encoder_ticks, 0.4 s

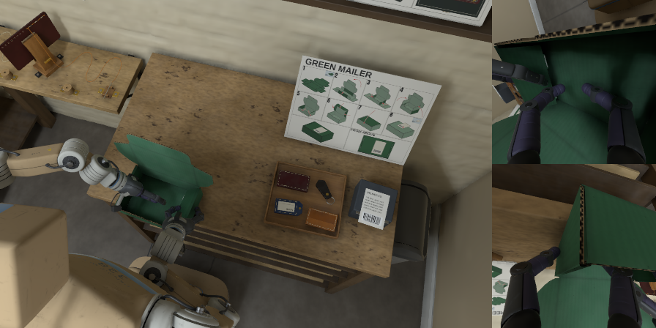R joints 7 8 -70 112 80 -63 -114, 353 -89 899, 66 12 -74, -20 98 -2, 43, tips 0 -30 146, 0 29 147. L joints 54 24 -79 90 -50 -13 41, 355 13 888, 4 -60 -80, 12 79 -60, 26, tips 0 21 145, 0 -22 147. Torso joints 604. Base. Camera 69 -373 2073, 38 12 -92, 29 -96 0
2133,2135,1247,3321,2963,1335,747,43,0,-30,146,0,29,147,2661,2318,1148,3074,1479,1903,2517,26,0,21,145,0,-22,147,604,0,0,2048

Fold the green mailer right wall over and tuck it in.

2081,2075,1309,3269,2960,1417,753,0,0,-7,138,0,-4,133,2656,2318,1144,3066,1483,1903,2509,46,0,41,149,0,-22,147,603,0,0,2048
